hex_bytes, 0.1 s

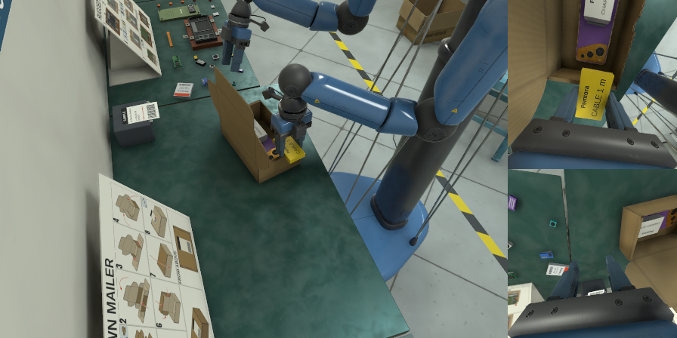R -87 726 979, -23 91 -34, 52 -17 -83, 50. L 84 753 650, 0 100 -1, 87 0 49, 49. Base. Camera 870, -1 80 61, 100 2 0

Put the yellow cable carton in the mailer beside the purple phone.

8008008008008008007828F27DA82380480A7F67EB800800800
